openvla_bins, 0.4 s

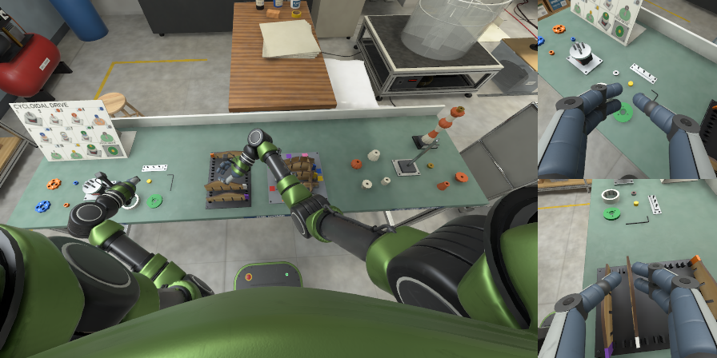R -203 -18 854, -77 28 58, -1 -91 42, 14, tips 0 -16 145, 12 14 146, -12 15 147. L -530 18 741, -48 -23 85, 78 -55 29, 13, tips 0 15 145, 12 -14 146, -12 -14 146. Base. Camera 921, 0 -47 -88

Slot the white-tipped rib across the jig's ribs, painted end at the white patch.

127 128 129 128 128 128 29 128 128 128 128 128 128 128 128 128 127 128 129 128 128 128 26 128 128 128 128 128 128 128 128 128 128 128 128
